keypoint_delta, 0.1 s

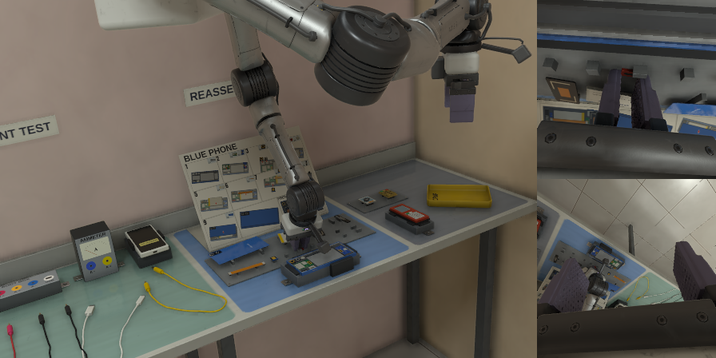R 320 279 984, 0 100 0, -21 0 -98, 94. L 14 698 1309, -14 90 41, -95 0 -33, 16. Camera 721, -3 36 93, 100 10 0

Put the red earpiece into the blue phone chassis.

R500500500 L499497500504500502496500499
